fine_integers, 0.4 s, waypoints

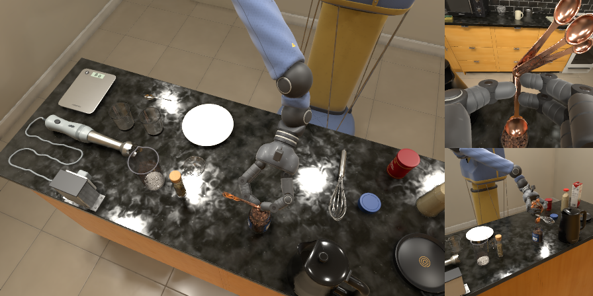R 1119 -105 239, 90 -7 -43, -8 -100 0, 4, tips 0 -16 159, 15 11 160, -15 10 161. Camera 1410 -53 1032, -46 -22 -86, -37 93 -4
111863,-10455,23883,26226,-1142,16498,376,0,-1572,15899,1517,1078,16045,-1517,1029,16063

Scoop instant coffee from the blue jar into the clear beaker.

111752,-10438,23764,26092,-1099,16628,0,0,-1256,15763,1517,598,15769,-1517,785,15919
